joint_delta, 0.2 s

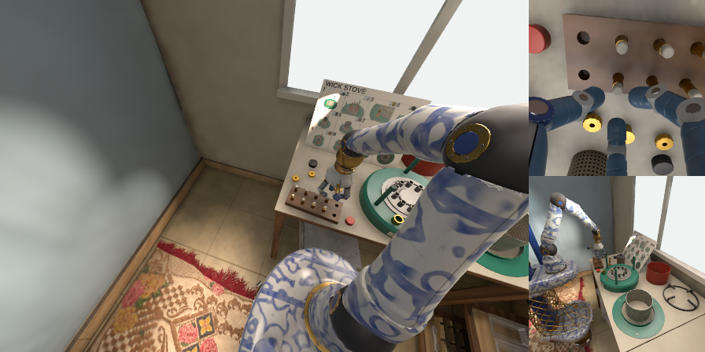R joints 13 23 26 121 -16 40 -36, 427 57 890, 0 -1 -100, 51 86 -1, 25, tips 0 -21 147, 18 10 146, -18 10 147. Torso joints 499. Base. Camera -4 173 1520, 55 18 -81, 32 -95 0

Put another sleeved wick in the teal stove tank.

R493514492508488476510501t500499500i500500500m500500500 B500500500
